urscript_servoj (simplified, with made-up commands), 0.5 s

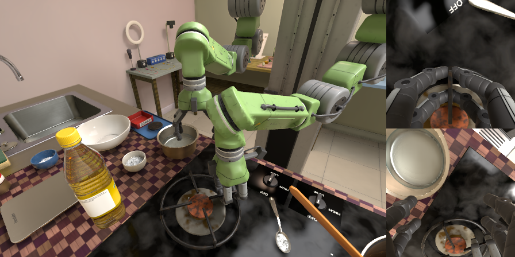R joints -12 -25 92 47 116 153 -2, 464 -119 121, 0 0 -100, -63 78 1, 92, tips 18 -54 147, 18 54 147, -18 54 147, -18 -54 147. L joints -19 10 42 56 122 144 19, 530 46 29, -4 3 -100, 55 84 0, 0, tips 19 6 146, 18 -9 146, -18 -4 144, -18 3 145. Torso joints 794. Base. Camera 797 192 444, -59 -58 -56, -68 74 -5
right: servoj([-0.2008, -0.4374, 1.6112, 0.8287, 2.0172, 2.6754, -0.0359])
right: rq_move(70)
right: set_thumb([0.018, -0.054, 0.147])
right: set_index([0.018, 0.054, 0.147])
right: set_middle([-0.018, 0.054, 0.147])
right: set_ring([-0.018, -0.054, 0.147])
left: servoj([-0.3334, 0.1745, 0.7302, 0.9796, 2.1325, 2.5099, 0.3289])
left: rq_move(255)
left: set_thumb([0.019, 0.006, 0.146])
left: set_index([0.018, -0.009, 0.146])
left: set_middle([-0.018, -0.004, 0.144])
left: set_ring([-0.018, 0.003, 0.145])
set_torso([0.794])
set_base([0.000, 0.000, 0.0000])

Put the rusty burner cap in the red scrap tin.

right: servoj([-0.2263, -0.3374, 1.5410, 0.7927, 2.0293, 2.6620, -0.0027])
left: servoj([-0.2658, -0.1435, 1.1311, 0.9995, 1.9211, 2.7585, 0.0500])
left: set_thumb([0.018, -0.017, 0.133])
left: set_index([0.018, 0.025, 0.125])
left: set_middle([-0.018, 0.024, 0.126])
left: set_ring([-0.018, -0.026, 0.125])
set_base([0.000, 0.000, 0.0001])
